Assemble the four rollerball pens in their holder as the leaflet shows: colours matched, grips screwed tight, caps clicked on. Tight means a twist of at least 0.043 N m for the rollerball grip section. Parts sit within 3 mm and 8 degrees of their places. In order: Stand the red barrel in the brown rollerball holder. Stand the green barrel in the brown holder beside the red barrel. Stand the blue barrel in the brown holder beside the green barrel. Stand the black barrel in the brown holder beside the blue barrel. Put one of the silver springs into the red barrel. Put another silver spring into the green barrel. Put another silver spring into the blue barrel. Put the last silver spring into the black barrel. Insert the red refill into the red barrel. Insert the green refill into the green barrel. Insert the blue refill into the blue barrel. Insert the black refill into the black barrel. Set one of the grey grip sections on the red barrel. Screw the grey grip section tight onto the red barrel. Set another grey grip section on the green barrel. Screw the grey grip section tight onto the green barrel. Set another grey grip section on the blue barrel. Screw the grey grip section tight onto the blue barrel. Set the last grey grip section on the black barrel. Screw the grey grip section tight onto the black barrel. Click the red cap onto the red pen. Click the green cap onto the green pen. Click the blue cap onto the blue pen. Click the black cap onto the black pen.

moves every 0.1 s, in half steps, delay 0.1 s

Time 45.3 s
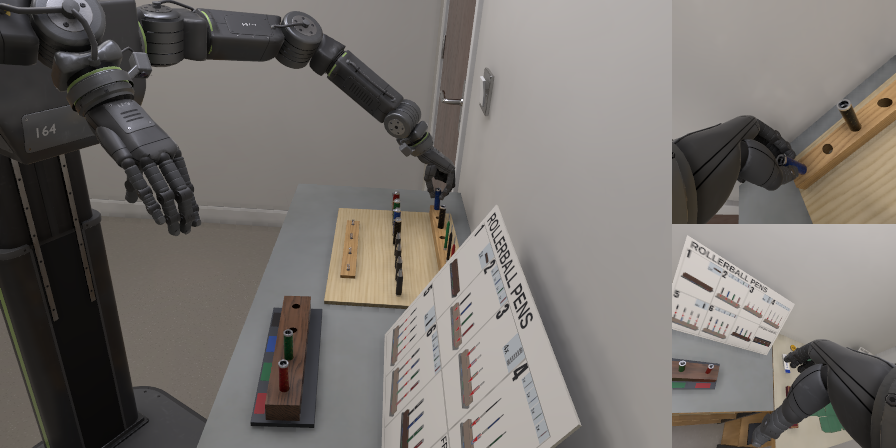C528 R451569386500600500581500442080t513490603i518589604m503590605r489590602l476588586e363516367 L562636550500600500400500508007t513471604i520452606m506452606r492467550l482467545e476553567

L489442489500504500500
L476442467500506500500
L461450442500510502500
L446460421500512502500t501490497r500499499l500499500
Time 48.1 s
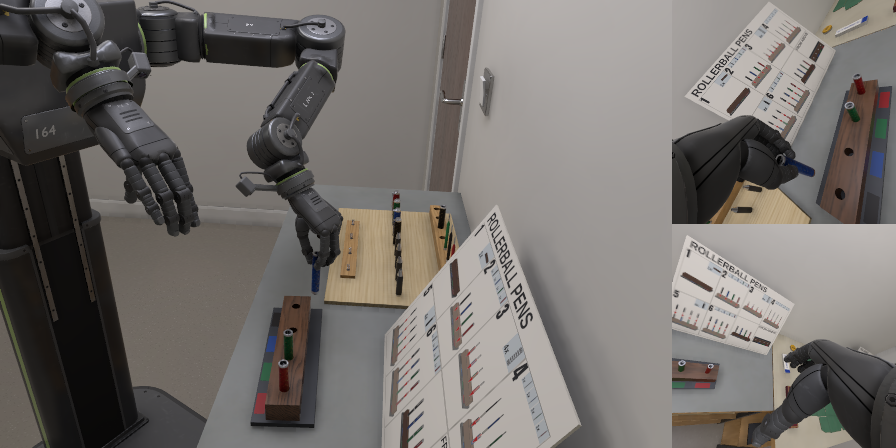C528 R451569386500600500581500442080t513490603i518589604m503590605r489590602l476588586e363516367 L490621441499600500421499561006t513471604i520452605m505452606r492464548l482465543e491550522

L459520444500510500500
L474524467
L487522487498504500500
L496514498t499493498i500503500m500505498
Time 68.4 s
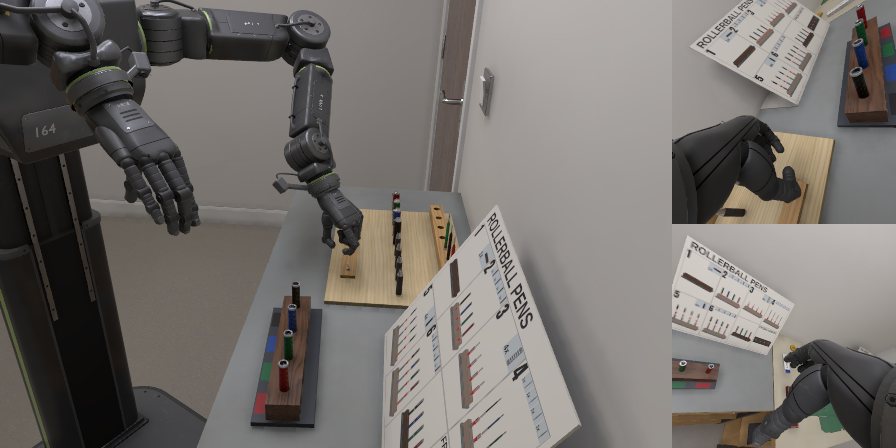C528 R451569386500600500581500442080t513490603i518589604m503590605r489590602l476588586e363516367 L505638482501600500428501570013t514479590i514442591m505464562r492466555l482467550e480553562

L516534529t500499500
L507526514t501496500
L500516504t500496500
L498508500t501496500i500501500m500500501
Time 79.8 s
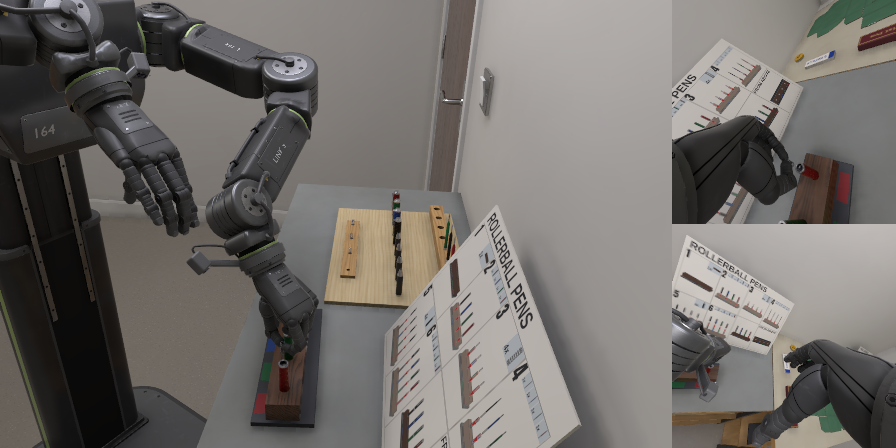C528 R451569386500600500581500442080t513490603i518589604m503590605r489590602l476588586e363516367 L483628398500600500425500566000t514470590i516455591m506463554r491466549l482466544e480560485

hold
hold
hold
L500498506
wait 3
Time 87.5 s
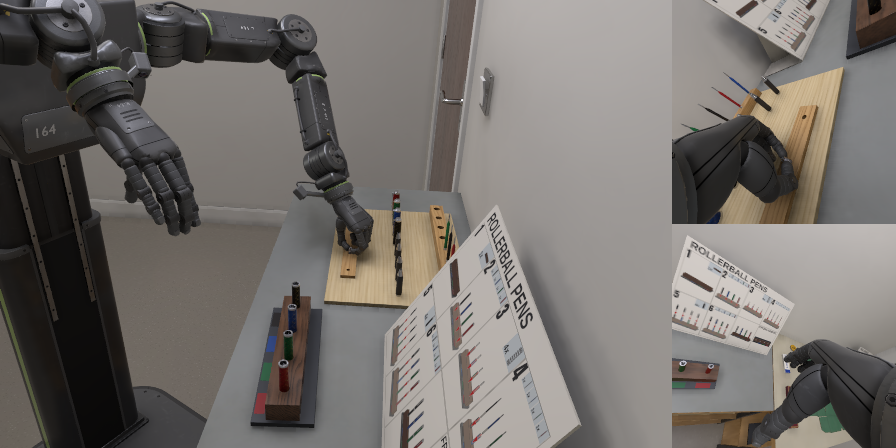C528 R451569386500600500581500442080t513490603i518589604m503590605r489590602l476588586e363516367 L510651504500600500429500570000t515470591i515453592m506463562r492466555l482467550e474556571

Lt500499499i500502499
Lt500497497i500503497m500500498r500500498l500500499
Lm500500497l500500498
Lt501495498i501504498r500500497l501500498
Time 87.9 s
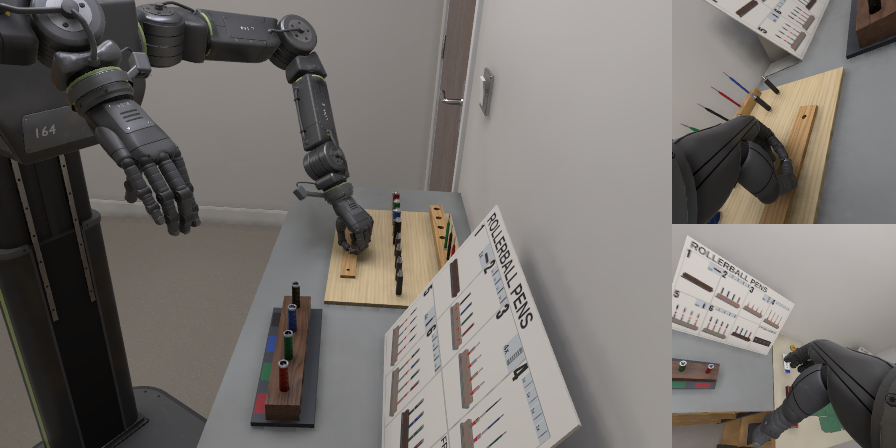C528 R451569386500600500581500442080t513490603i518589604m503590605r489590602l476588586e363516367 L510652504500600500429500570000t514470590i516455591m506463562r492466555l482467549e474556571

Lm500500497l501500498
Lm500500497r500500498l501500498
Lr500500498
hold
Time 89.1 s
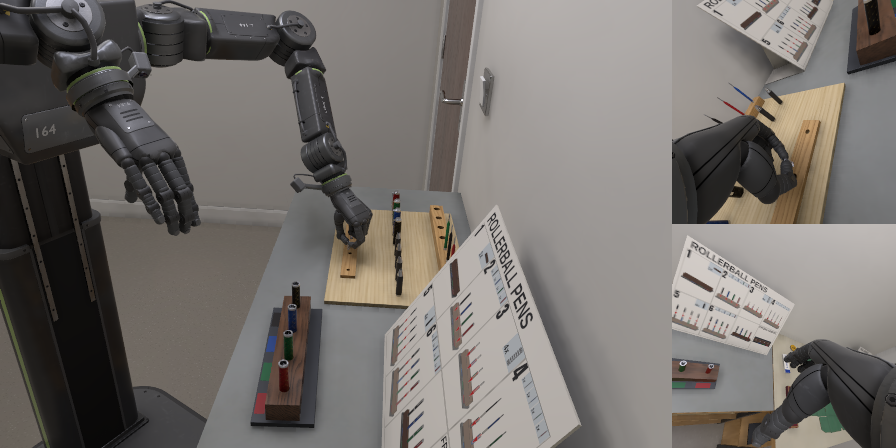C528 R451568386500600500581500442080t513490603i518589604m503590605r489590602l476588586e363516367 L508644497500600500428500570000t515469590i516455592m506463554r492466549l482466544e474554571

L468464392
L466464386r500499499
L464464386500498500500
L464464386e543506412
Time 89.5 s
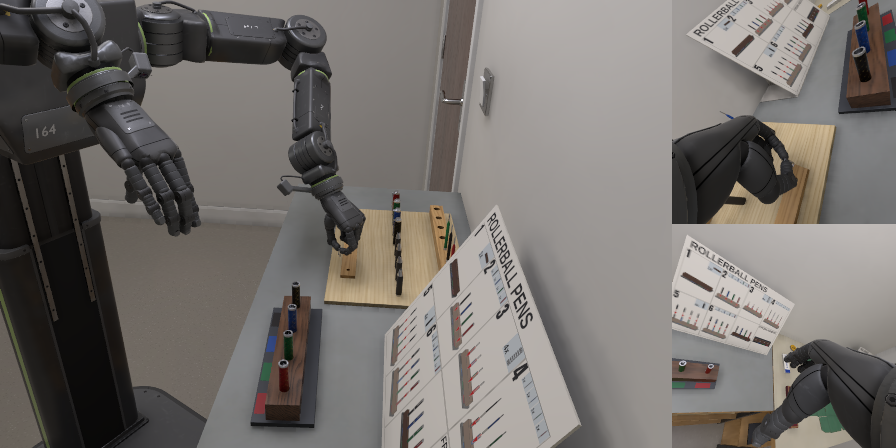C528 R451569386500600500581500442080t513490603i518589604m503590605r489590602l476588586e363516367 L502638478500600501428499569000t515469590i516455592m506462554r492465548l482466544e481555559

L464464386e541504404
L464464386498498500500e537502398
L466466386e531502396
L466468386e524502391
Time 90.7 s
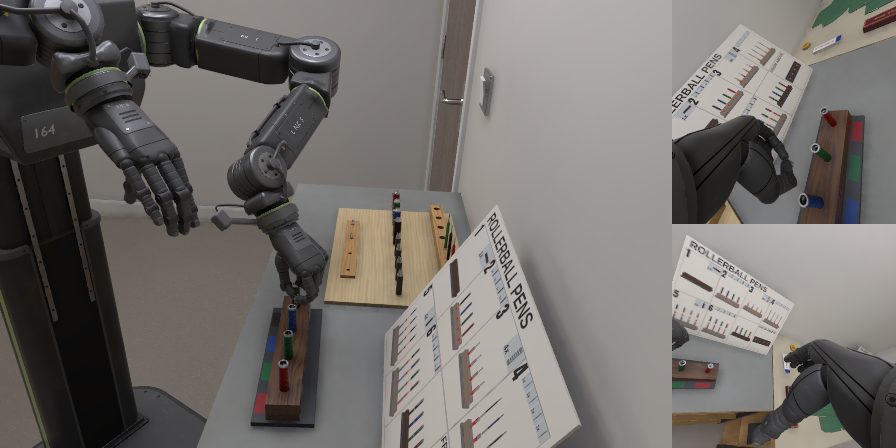C528 R451569386500600500581500442080t513490603i518589604m503590605r489590602l476588586e363516367 L485625419499600501425499566000t515469590i516455592m506462554r492465548l482466544e488557504

L488518469
L495518486
L498512498
L498506502
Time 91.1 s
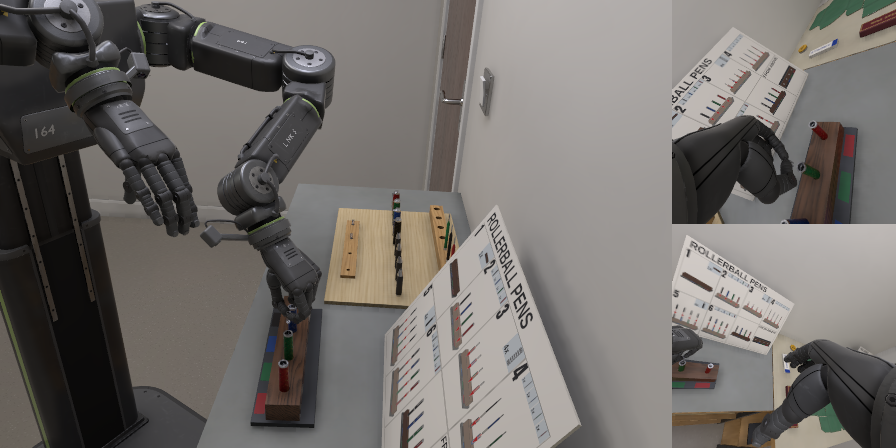C528 R451569386500600500581500442080t513490603i518589604m503590605r489590602l476588586e363516367 L484628415500600500425499566000t515469590i516455592m506462554r492465548l482466544e486559500

L498502502
hold
hold
hold
hold
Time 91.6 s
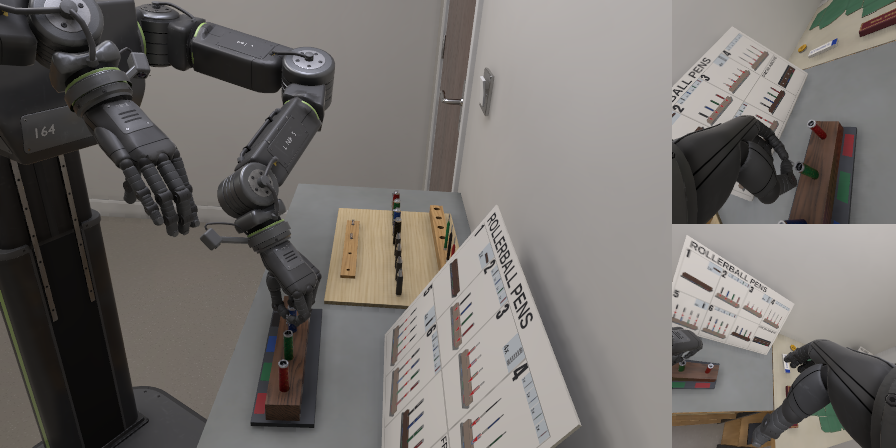C528 R451569386500600500581500442080t513490603i518589604m503590605r489590602l476588586e363516367 L484629415500600500425500566000t515469590i516455592m506462554r492465548l482466544e486560500

L500498504
L500498506
hold
hold
hold
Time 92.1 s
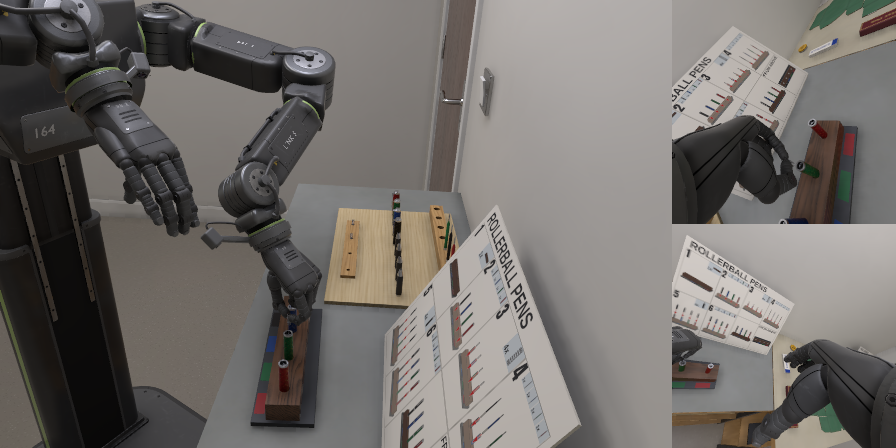C528 R451569386500600500581500442080t513490603i518589604m503590605r489590602l476588586e363516367 L484629415500600500425500566000t515469590i516455592m506462554r492465548l482466544e486560500

L498508502497500488500
L498516500495500478500e493512486
L496522500495500476500e491516484
L496520500495500484500t502497499i501505498e493514488
L496520502498500492500
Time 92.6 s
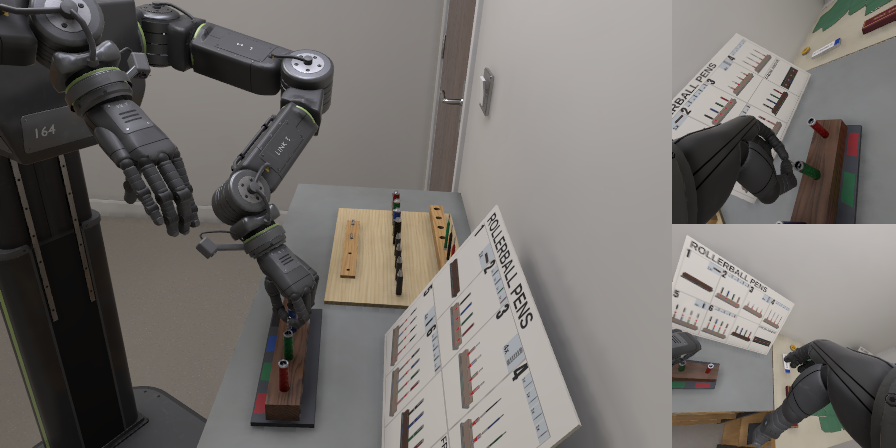C528 R451569386500600500581500442080t513490603i518589604m503590605r489590602l476588586e363516367 L484631415510599498426509566000t515469590i516455592m506462554r492465548l482466544e485562499

L498516502
L500510502
hold
hold
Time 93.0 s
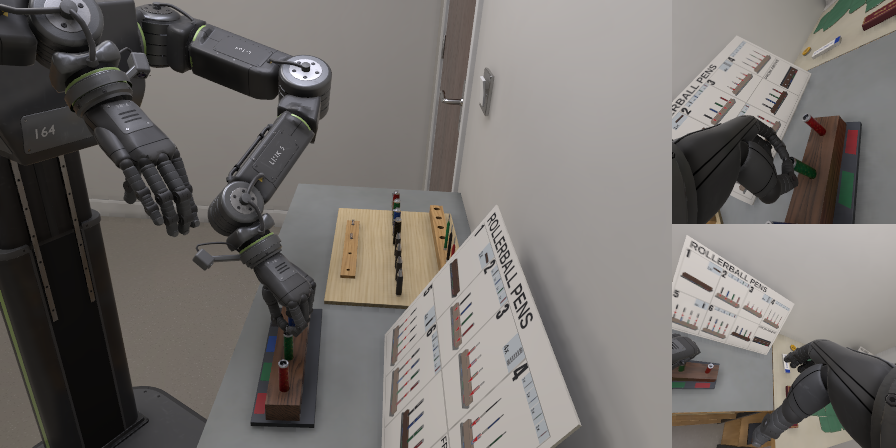C528 R451569386500600500581500442080t513490603i518589604m503590605r489590602l476588586e363516367 L484634415512599497426511566000t516470591i517456592m506462554r492465548l482466544e485563498

hold
Li500503498
L498496502t500499499i500501499
Lt500501500i500499500
L498492502t500502500i500499500
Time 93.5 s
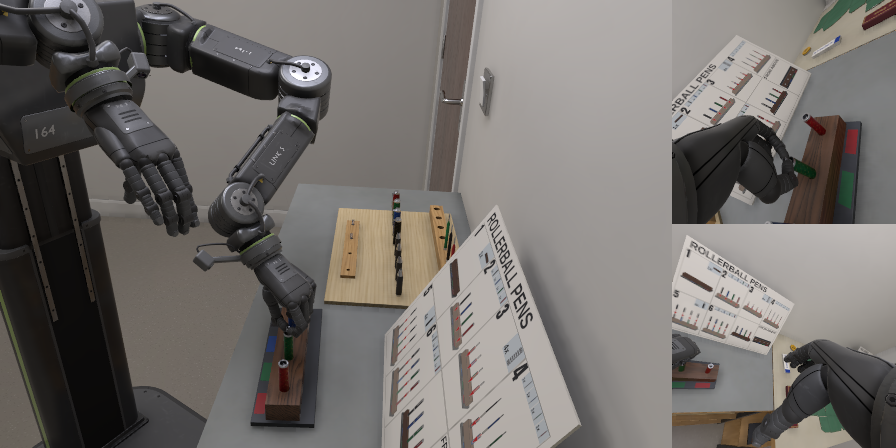C528 R451569386500600500581500442080t513490603i518589604m503590605r489590602l476588586e363516367 L484634415512599497426511566000t516470591i516455592m506462554r492465548l482466544e485563498

L500482504t500502500i500498500
L500470508t500503500i500498500
L505464522500498500500t500505500i500493499m500500501r500500501l500500501
L508466542500494502500t499504500i499493500m500501504r500502502l500501503
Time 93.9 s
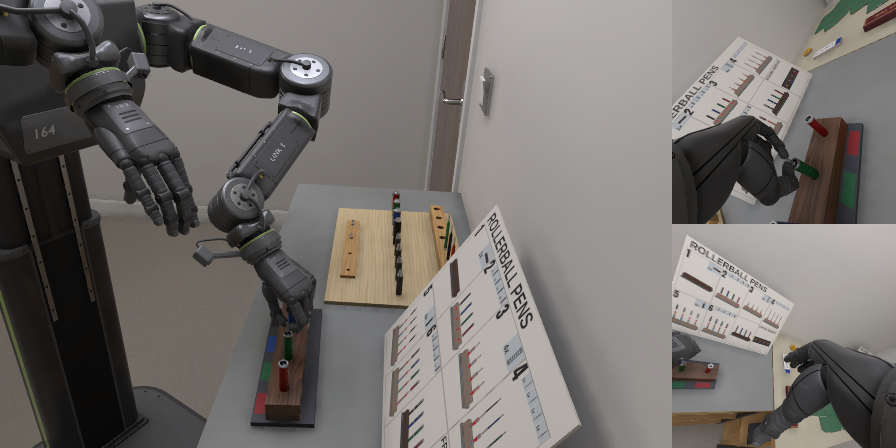C528 R451569386500600500581500442080t513490603i518589604m503590605r489590602l476588586e363516367 L484630416512599497426511566004t516474591i517452592m506462555r492465548l482466544e486561500

L516480571500492502500t499502500m500500505r500501505e519480561
L521496593500490504500t499500500i498498500m500500505l501502503e518488577
L526508613500488504500i499499500m500500504r500500503l501501502e517490595
L530514623500488504500r500500502l501501502
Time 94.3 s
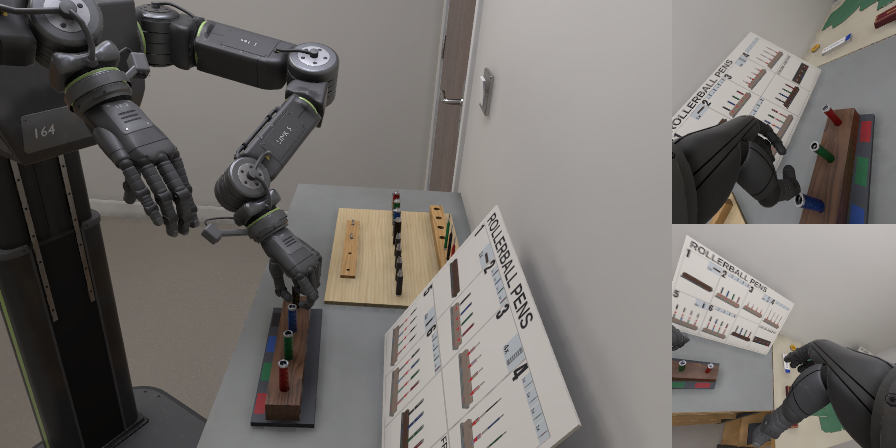C528 R451569386500600500581500442080t513490603i518589604m503590605r489590602l476588586e363516367 L487628427511599497422510562008t515475591i515446592m506463560r492466553l482468547e489559513

L531514627500488504500r500500502
L531514627502488504500l500500501
L529514627502486506500m500500501r500500502e490492613
L529516627502486506500e484484611
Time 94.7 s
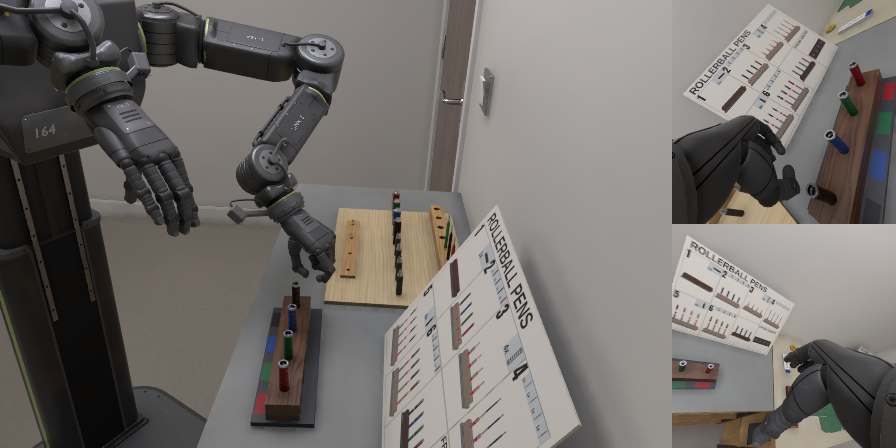C528 R451569386500600500581500442080t513490603i518589604m503590605r489590602l476588586e363516367 L493630449509600498418509556008t515475591i515446592m506463562r492466555l483468549e489558534

L529514627500486504500l500499501
L529514627500488504500
L529514627502488504500
L529514627502488504500
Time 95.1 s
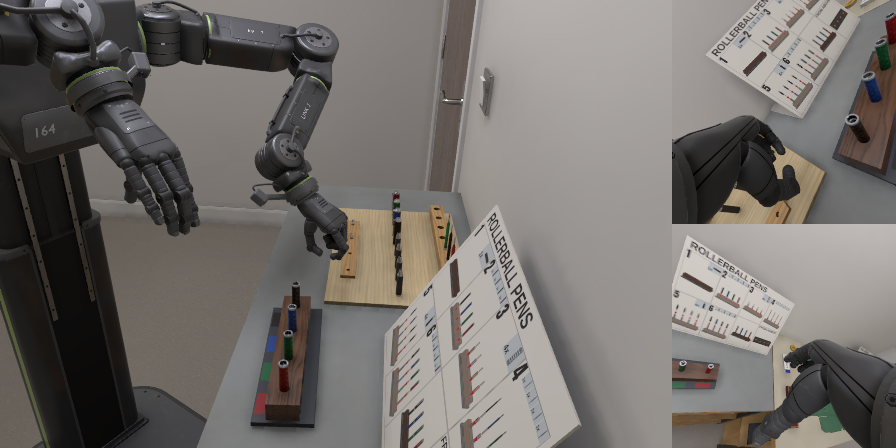C528 R451569386500600500581500442080t513490603i518589604m503590605r489590602l476588586e363516367 L498633472506600499413506550008t515475591i515446592m506463562r492466556l482467550e484556554

L529514625502486504500
L529514625500486504500
L529514625500486504500
L529514625500488504500
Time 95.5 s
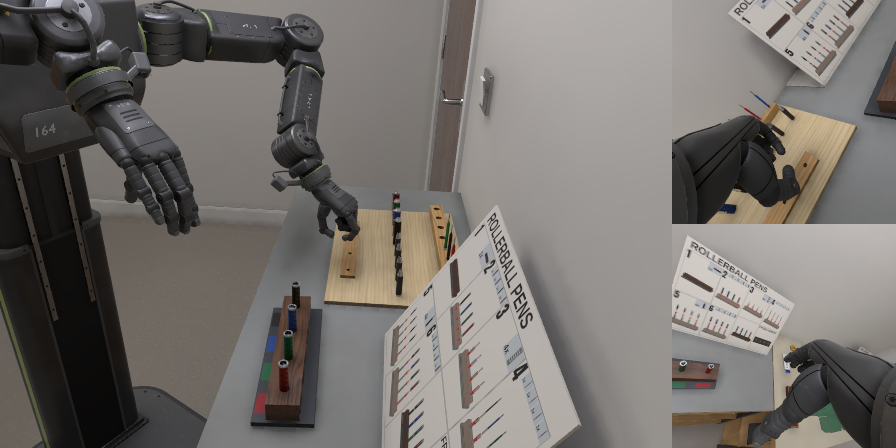C528 R451569386500600500581500442080t513490603i518589604m503590605r489590602l476588586e363516367 L504636494504600500410503543008t515475591i515446592m506463562r492466556l482467550e473553571

L528512619500488504500
L524512607500490504500
L519520587502490504500
L513528563502492502500
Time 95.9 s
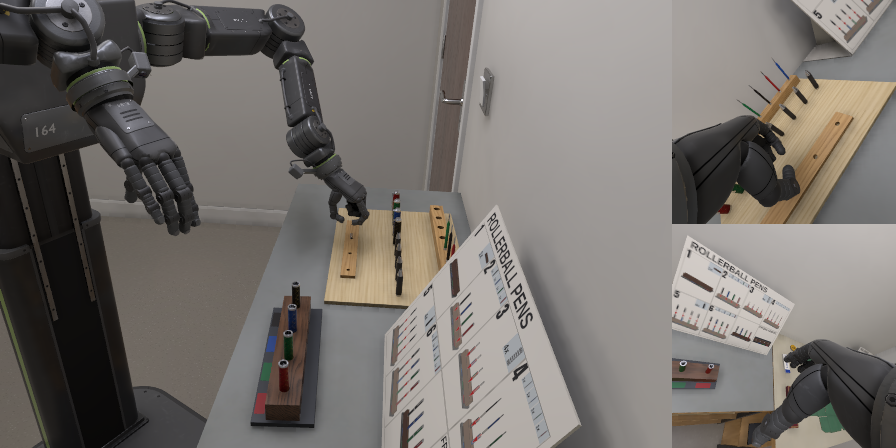C528 R451569386500600500581500442080t513490603i518589604m503590605r489590602l476588586e363516367 L509638514501600500407501536008t515475591i515446592m506463562r492466556l482467550e464551581

L508530538
L503524516
L498514504
L496508500
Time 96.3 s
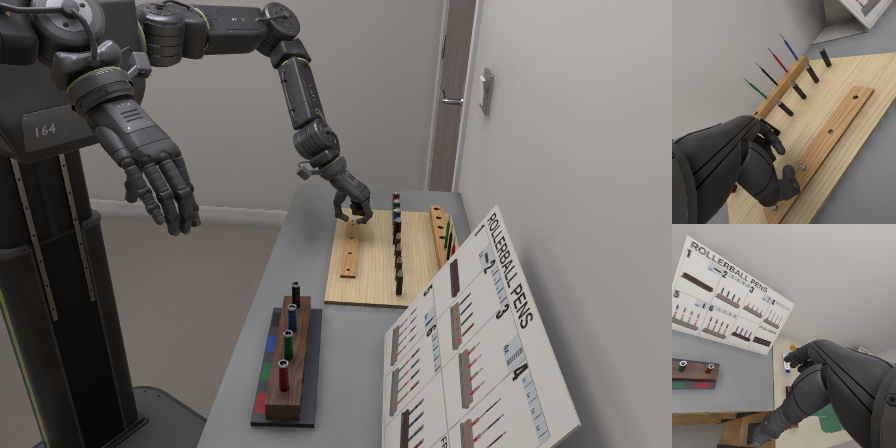C528 R451569386500600500581500442080t513490603i518589604m503590605r489590602l476588586e363516367 L511644521500600500406500534008t515475591i515446592m506463562r492466556l482467550e464551581

hold
L498500500
hold
hold
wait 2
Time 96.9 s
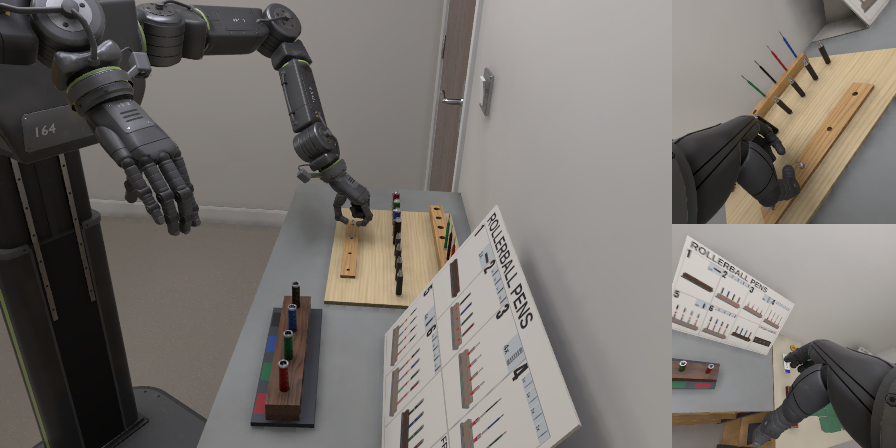C528 R451569386500600500581500442080t513490603i518589604m503590605r489590602l476588586e363516367 L511644521500600500406500534008t515475591i515446592m506463562r492466556l482467550e464551581

hold
L496498498
L496498496
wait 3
L498508500
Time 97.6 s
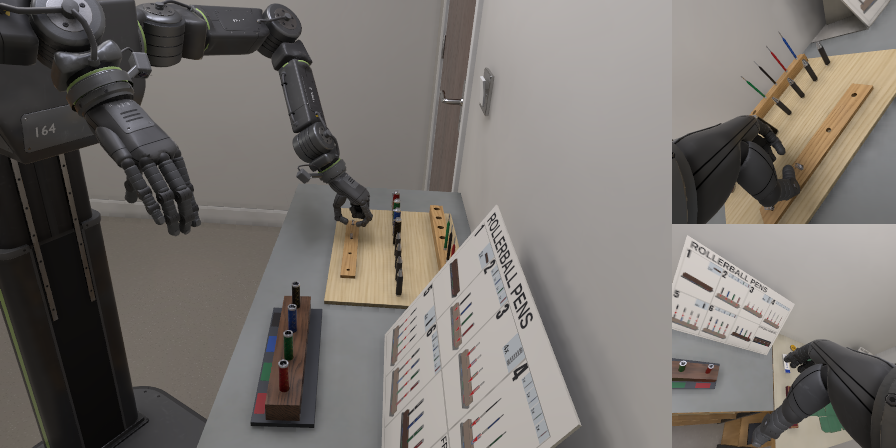C528 R451569386500600500581500442080t513490603i518589604m503590605r489590602l476588586e363516367 L510644520500600500406500534008t515475591i515446592m506463562r492466556l482467550e464551581

L498518500
L498528498
L498532498498500500500
L498530498
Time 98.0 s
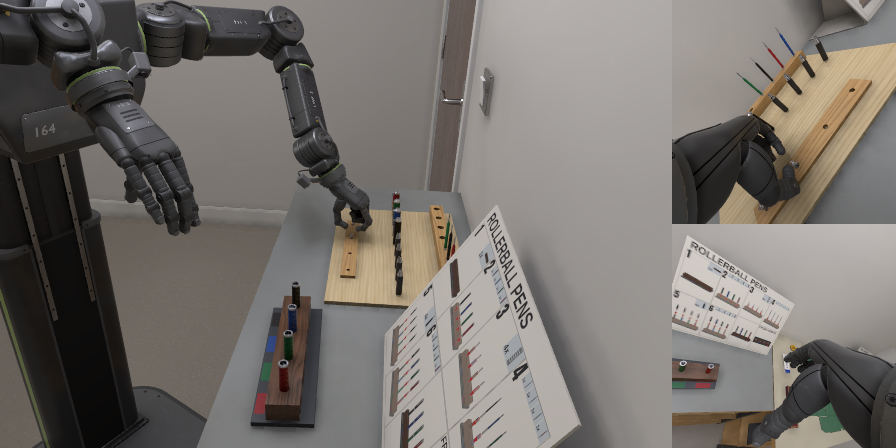C528 R451569386500600500581500442080t513490603i518589604m503590605r489590602l476588586e363516367 L510649520500600500406500534008t515475591i515446592m506463562r492466556l482467550e467553579

L498522500
hold
hold
hold
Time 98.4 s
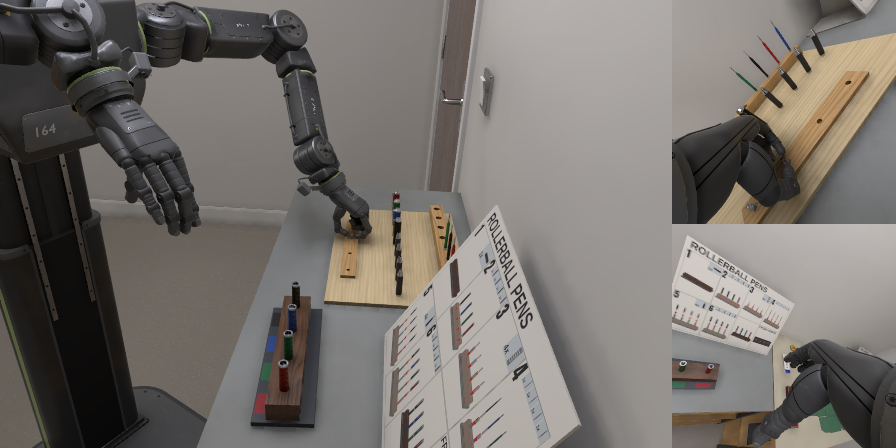C528 R451569386500600500581500442080t513490603i518589604m503590605r489590602l476588586e363516367 L510652520500600500406500534008t515475591i515446592m506463562r492466556l482467550e468554577

Lt500498500i500503500
Lt500495500i500505500
Li500505500
Li501505500
Li501505500
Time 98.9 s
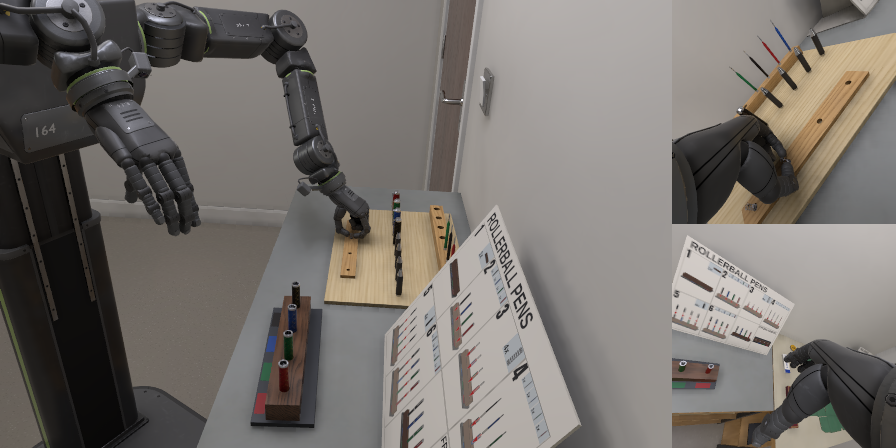C528 R451569386500600500581500442080t513490603i518589604m503590605r489590602l476588586e363516367 L510652520500600500406500534001t515471591i515451592m506463562r492466556l482467550e468554577

Lt500498500i501505500
Lt500497500i501505499
Lt500500499i500501499
Lt500498498i500503498m500500499r500500499l500500499
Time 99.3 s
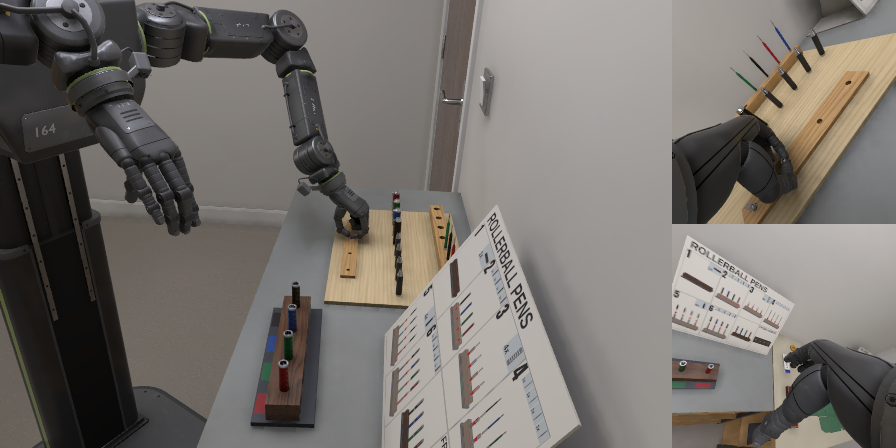C528 R451569386500600500581500442080t513490603i518589604m503590605r489590602l476588586e363516367 L510651520500600500406500534000t514470591i516454592m506463562r492466556l482467550e468554577

Lt501497497i501504497m500500497r500500497l500500498
Lt501496498i501505498
Lm500500497l501500498
Lm500500497r500500498l501500498
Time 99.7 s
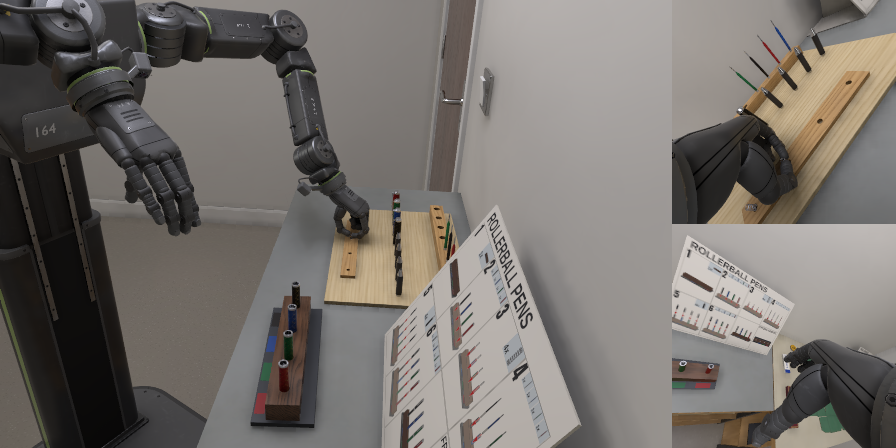C528 R451569386500600500581500442080t513490603i518589604m503590605r489590602l476588586e363516367 L511652520500600500406500534000t515470590i516455592m506463559r492466553l482467548e468554577

Li500505497r500500498
Lm500500497r500500498l500500498
Lr500500498
Lt500497499i501504498
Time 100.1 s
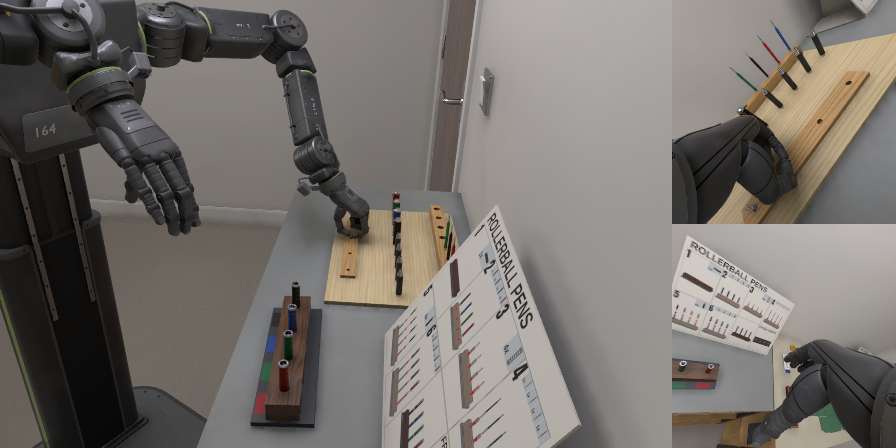C528 R451569386500600500581500442080t513490603i518589604m503590605r489590602l476588586e363516367 L511651520500600500406500534000t515470590i516455592m506463556r492466551l483467546e468554577

Lt500499500i500501500m500500501r499500500
L496496500t500501500i500499500r500500501l500500501
hold
L498492500t500502500i500498500
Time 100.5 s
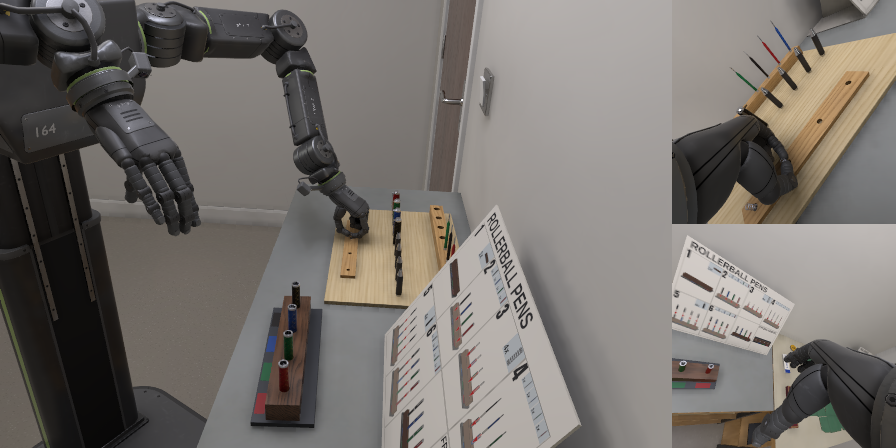C528 R451569386500600500581500442080t513490603i518589604m503590605r489590602l476588586e363516367 L510651520500600500406500534000t515471590i516454592m506463557r492467551l482467546e468554577

L500486500t500503500i500497500
L500480500t500506500i499493500m500500501r500500501
L498474502t500504500i499493499m500500503r500500502l500500501
L498470506t500502500i499495499m500500504l500501502
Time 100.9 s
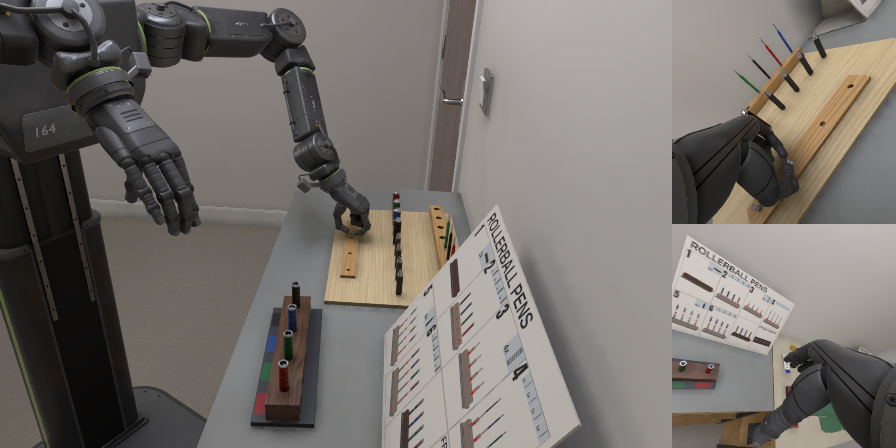C528 R451569386500600500581500442080t513490603i518589604m503590605r489590602l476588586e363516367 L511648520500600500406500534007t515475590i515448592m506463558r492467552l482467546e466553579

L498474506
L500480504m499500503r499500502
Ll500500501
L500494502
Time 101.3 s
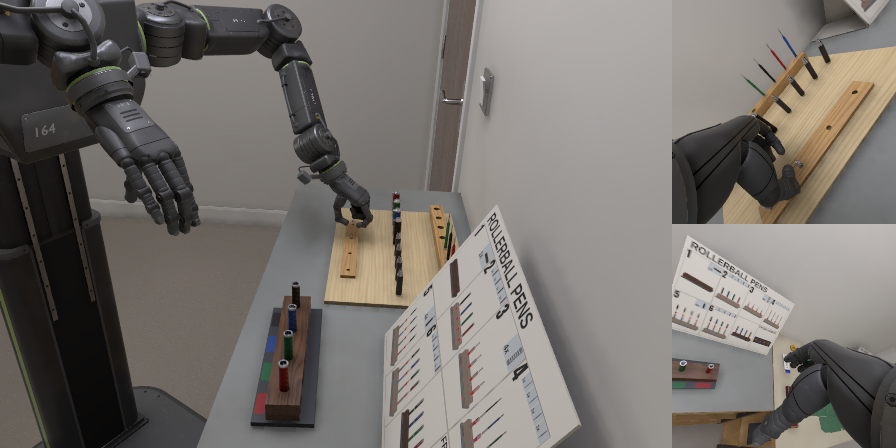C528 R451569386500600500581500442080t513490603i518589604m503590605r489590602l476588586e363516367 L511645521500600500406500534008t515475590i515446591m505463562r492467554l482468548e464551581

L498496502l500500501
hold
Ll500499501
hold
Lr500500501
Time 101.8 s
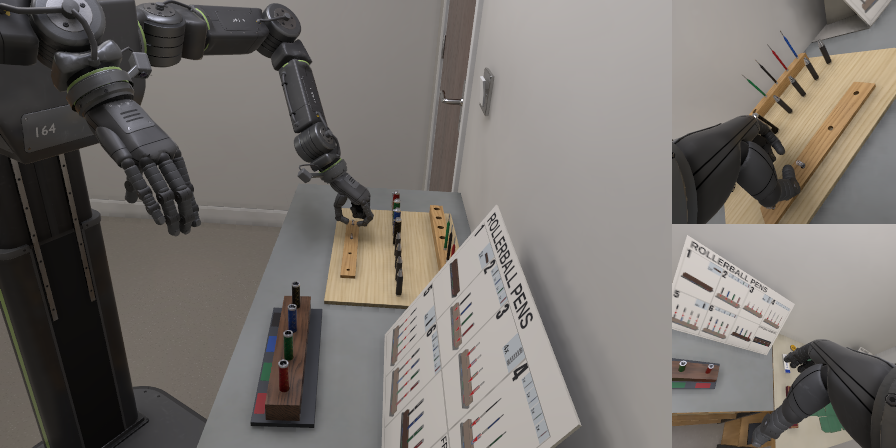C528 R451569386500600500581500442080t513490603i518589604m503590605r489590602l476588586e363516367 L511645521500600500406500534008t515475590i515446591m505463562r491467555l482467550e464551581

L498500498
L498508498
L498516496
L498526494
L498530494
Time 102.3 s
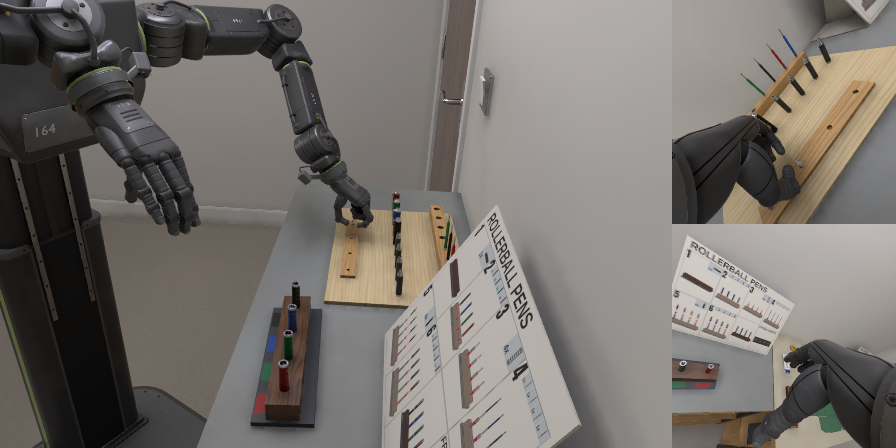C528 R451569386500600500581500442080t513490603i518589604m503590605r489590602l476588586e363516367 L511646521500600500406500534008t515475590i515446591m505463562r491467556l482467550e466552580

L498528496502498500500
L496522498
hold
L496504500500500500500
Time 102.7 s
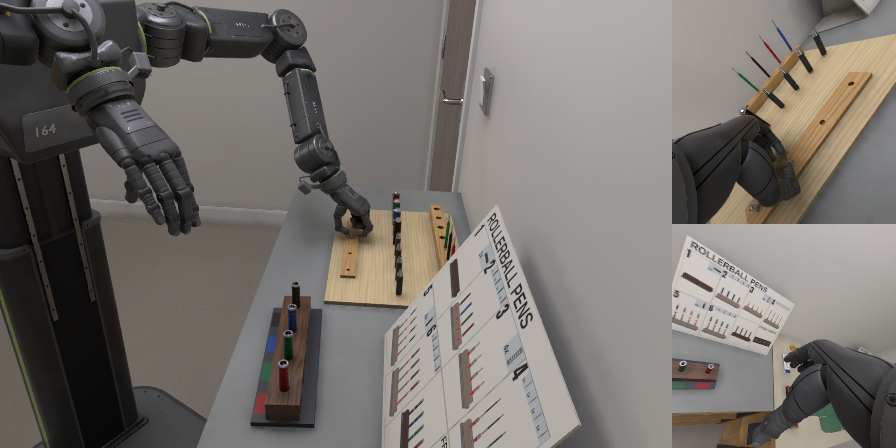C528 R451569386500600500581500442080t513490603i518589604m503590605r489590602l476588586e363516367 L511651520500600500406500533008t515475590i515446592m505463562r491467556l482467550e468554577

hold
L498498500
hold
Lt500498500i500503500
Lt500496500i501505500
Lt500496500
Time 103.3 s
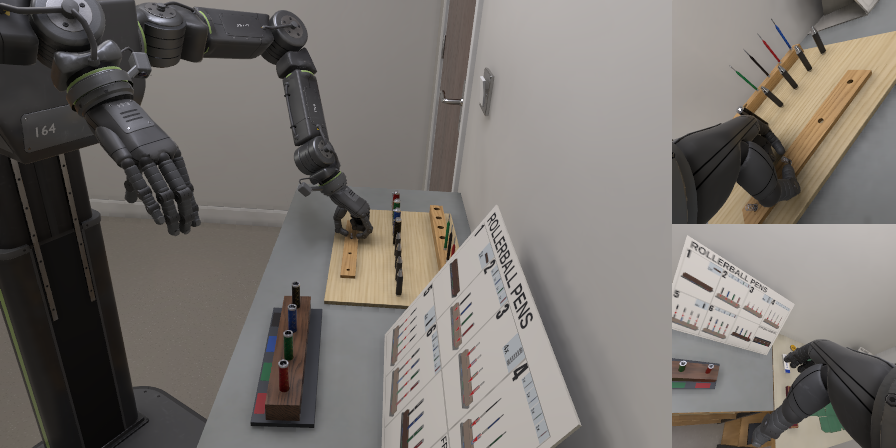C528 R451569386500600500581500442080t513490603i518589604m503590605r489590602l476588586e363516367 L511652520500600500406500533007t515475590i515447592m505463562r491467556l482467550e468554577

Li501505500
Li500505500
Lt500499500i500505500
Lt500498500i501505500
